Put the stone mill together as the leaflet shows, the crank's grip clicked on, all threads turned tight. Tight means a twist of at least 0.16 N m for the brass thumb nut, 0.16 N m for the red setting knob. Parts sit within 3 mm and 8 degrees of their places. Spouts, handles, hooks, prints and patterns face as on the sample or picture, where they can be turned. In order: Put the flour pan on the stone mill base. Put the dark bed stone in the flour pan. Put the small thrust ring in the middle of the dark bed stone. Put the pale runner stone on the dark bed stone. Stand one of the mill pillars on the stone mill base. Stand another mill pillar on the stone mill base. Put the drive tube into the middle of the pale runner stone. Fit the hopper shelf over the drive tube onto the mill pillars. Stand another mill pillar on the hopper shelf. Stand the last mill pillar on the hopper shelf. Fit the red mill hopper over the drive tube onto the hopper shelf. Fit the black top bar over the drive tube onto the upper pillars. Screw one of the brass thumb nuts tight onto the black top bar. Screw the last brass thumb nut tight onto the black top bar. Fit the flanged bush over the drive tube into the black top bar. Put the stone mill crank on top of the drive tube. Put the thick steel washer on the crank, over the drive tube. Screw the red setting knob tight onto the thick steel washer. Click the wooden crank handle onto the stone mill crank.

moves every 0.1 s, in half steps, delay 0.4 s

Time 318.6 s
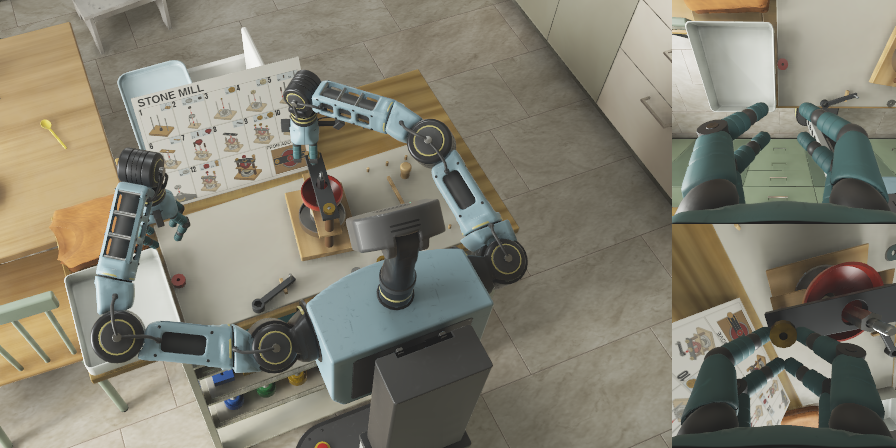C556 R482864542500600500484500401020t519481631i519518630m481507626r481494627e549809504 L411837468501600500593499538031t519523631i519476631m481476631r481524631e404817401

R521502506500624500500
R520502504500606500500
R516502501500582500500
R513502500500550500500
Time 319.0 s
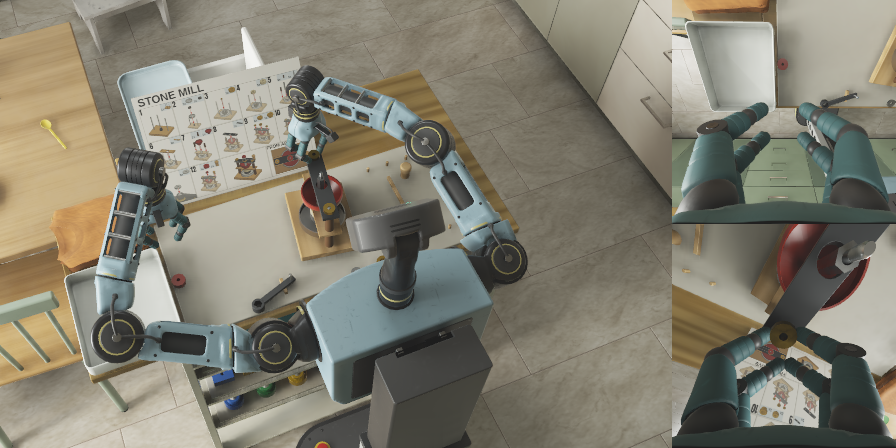C556 R484864545500600500421500438020t518481631i519518630m481507626r481494627e549809503 L411837468501600500593499538031t519523631i519476631m481476631r481524631e404817401

hold
R505502497
hold
hold
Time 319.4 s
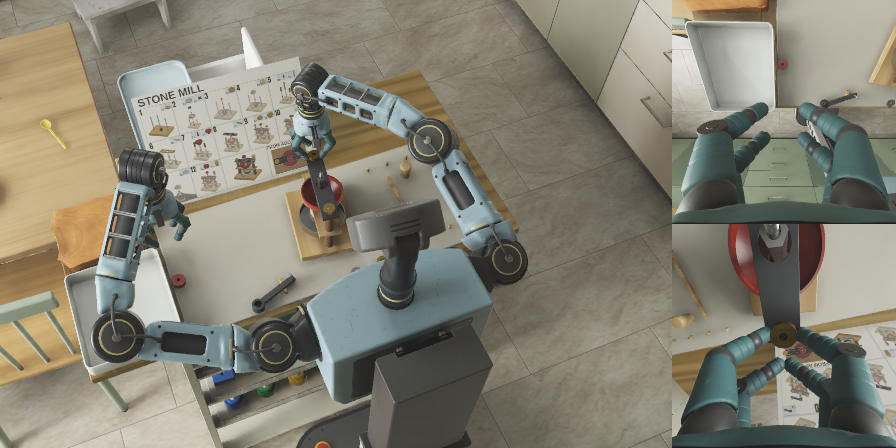C556 R486864546500600500400500493020t518481631i519518630m481507626r481494627e551807504 L411837468501600500593499538031t519523631i519476631m481476631r481524631e404817401

R501502496502478501500t500509497i500488496m500498499r500502499
R495502494502450501500t500503499i500496499m500499500r500501500
R490502493500412500500t500499500i500501500m500501500r500499500e485510493
R486502490500384500500t500496500i500503500m500503500r500497500
